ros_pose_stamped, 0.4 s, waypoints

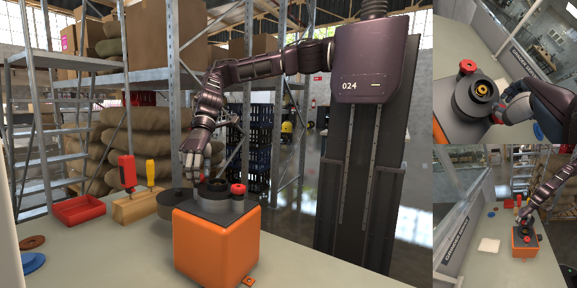R 491 -277 227, 0 1 -100, 96 30 0, 20, tips 28 32 100, 20 64 105, 5 65 105, -9 33 55, -18 33 50. Base. Camera 900 92 409, -78 -60 -18, -61 79 0
pose: {position: {x: 0.4907, y: -0.2770, z: 0.2273}, orientation: {x: -0.593, y: -0.805, z: -0.002, w: 0.001}}
gripper: {position: 0.0199}
thumb: {thumb_x: 0.0277, thumb_y: 0.0321, thumb_z: 0.0995}
index: {index_x: 0.0196, index_y: 0.0644, index_z: 0.1050}
middle: {middle_x: 0.0049, middle_y: 0.0648, middle_z: 0.1045}
ring: {ring_x: -0.0086, ring_y: 0.0334, ring_z: 0.0554}
little: {little_x: -0.0182, little_y: 0.0327, little_z: 0.0499}
base: {forward: 0.0000, left: 0.0000, turn_left: 0.000}

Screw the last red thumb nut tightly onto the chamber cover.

pose: {position: {x: 0.4875, y: -0.2890, z: 0.2215}, orientation: {x: -0.375, y: -0.927, z: 0.003, w: 0.000}}
gripper: {position: 0.0495}
thumb: {thumb_x: 0.0110, thumb_y: 0.0083, thumb_z: 0.1043}
index: {index_x: 0.0197, index_y: 0.0674, index_z: 0.1051}
middle: {middle_x: 0.0049, middle_y: 0.0678, middle_z: 0.1056}
ring: {ring_x: -0.0086, ring_y: 0.0334, ring_z: 0.0552}
little: {little_x: -0.0181, little_y: 0.0328, little_z: 0.0506}
base: {forward: 0.0000, left: -0.0005, turn_left: -0.001}
